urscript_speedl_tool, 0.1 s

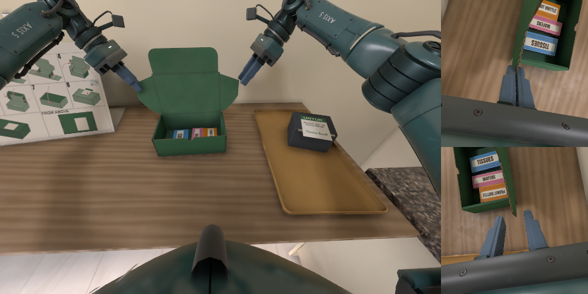R 73 176 507, -57 82 -5, -10 -1 100, 28. L -253 188 475, 51 86 6, 11 1 -99, 1. Base. Camera 1260, 0 68 73, 100 0 0

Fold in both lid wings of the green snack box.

speedl(in_tool([0.000, 0.000, 0.000, 0.00, 0.00, 0.00]), a=5) # right
rq_move(190) # right
speedl(in_tool([0.000, 0.000, 0.000, 0.00, 0.00, 0.00]), a=5) # left
rq_move(255) # left
set_base([0.000, 0.000, 0.00])
